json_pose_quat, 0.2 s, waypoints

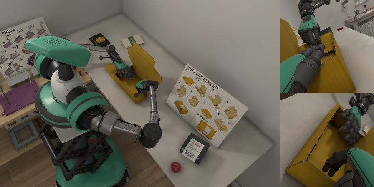R 455 -80 846, 16 -2 -99, -2 100 -2, 35, tips 16 22 123, 23 73 125, 7 71 124, -10 41 63, -21 39 57. L 430 130 808, -18 -49 -85, -11 87 -48, 28, tips 50 -106 74, 27 -143 97, 4 -153 102, -18 -145 98, -40 -122 86. Base. Camera -102 -839 2061, 35 50 -79, 81 -58 -1
{"right": {"position": [0.455, -0.080, 0.846], "rotation": [0.082, -0.009, 0.997, -0.010], "gripper": 0.035, "thumb": [0.016, 0.022, 0.123], "index": [0.023, 0.073, 0.125], "middle": [0.007, 0.071, 0.124], "ring": [-0.010, 0.041, 0.063], "little": [-0.021, 0.039, 0.057]}, "left": {"position": [0.430, 0.130, 0.808], "rotation": [0.101, 0.033, -0.961, 0.254], "gripper": 0.028, "thumb": [0.050, -0.106, 0.074], "index": [0.027, -0.143, 0.097], "middle": [0.004, -0.153, 0.102], "ring": [-0.018, -0.145, 0.098], "little": [-0.040, -0.122, 0.086]}, "base": [0.000, 0.000, 0.000]}

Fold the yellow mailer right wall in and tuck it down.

{"right": {"position": [0.456, -0.080, 0.845], "rotation": [0.082, -0.008, 0.997, -0.012], "gripper": 0.028, "thumb": [0.016, 0.025, 0.123], "index": [0.023, 0.069, 0.125], "middle": [0.007, 0.068, 0.124], "little": [-0.021, 0.039, 0.056]}, "left": {"position": [0.428, 0.130, 0.796], "rotation": [0.117, 0.037, -0.959, 0.256], "gripper": 0.027, "thumb": [0.050, -0.106, 0.075], "index": [0.027, -0.144, 0.096], "middle": [0.004, -0.153, 0.103], "little": [-0.041, -0.121, 0.087]}}
